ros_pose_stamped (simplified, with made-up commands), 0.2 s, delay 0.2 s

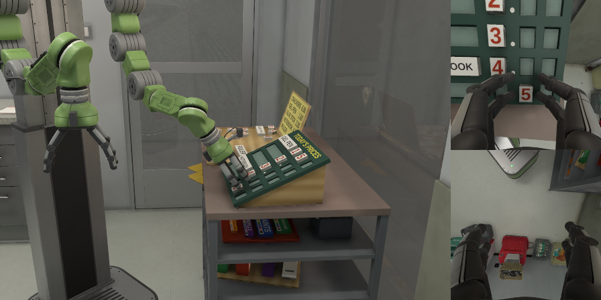R 494 -230 210, 0 0 -100, 61 80 0, 126, tips 18 -74 147, 18 74 147, -18 74 147, -18 -74 147. L 593 228 66, 36 44 -83, 78 -63 0, 36, tips 18 26 146, 18 -26 146, -18 -25 146, -18 25 146. Base. Camera 1389 -689 565, -65 69 -32, 73 69 1
right_pose: {position: {x: 0.4942, y: -0.2298, z: 0.2100}, orientation: {x: -0.320, y: -0.948, z: 0.001, w: 0.001}}
right_gripper: {position: 0.1261}
right_thumb: {thumb_x: 0.0184, thumb_y: -0.0738, thumb_z: 0.1467}
right_index: {index_x: 0.0184, index_y: 0.0737, index_z: 0.1467}
right_middle: {middle_x: -0.0184, middle_y: 0.0737, middle_z: 0.1467}
right_ring: {ring_x: -0.0184, ring_y: -0.0737, ring_z: 0.1467}
left_pose: {position: {x: 0.5930, y: 0.2277, z: 0.0658}, orientation: {x: -0.863, y: -0.411, z: -0.266, w: 0.127}}
left_gripper: {position: 0.0365}
left_thumb: {thumb_x: 0.0184, thumb_y: 0.0263, thumb_z: 0.1463}
left_index: {index_x: 0.0184, index_y: -0.0262, index_z: 0.1463}
left_middle: {middle_x: -0.0184, middle_y: -0.0253, middle_z: 0.1461}
left_ring: {ring_x: -0.0184, ring_y: 0.0255, ring_z: 0.1462}
base: {forward: 0.0000, left: 0.0000, turn_left: 0.000}

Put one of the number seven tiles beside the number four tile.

right_pose: {position: {x: 0.4937, y: -0.2299, z: 0.2102}, orientation: {x: -0.320, y: -0.947, z: 0.001, w: 0.000}}
left_pose: {position: {x: 0.5422, y: 0.2793, z: 0.0905}, orientation: {x: -0.856, y: -0.451, z: -0.232, w: 0.099}}
left_gripper: {position: 0.0290}
left_thumb: {thumb_x: 0.0184, thumb_y: 0.0246, thumb_z: 0.1469}
left_index: {index_x: 0.0184, index_y: -0.0249, index_z: 0.1469}
left_middle: {middle_x: -0.0184, middle_y: -0.0245, middle_z: 0.1468}
left_ring: {ring_x: -0.0184, ring_y: 0.0251, ring_z: 0.1467}
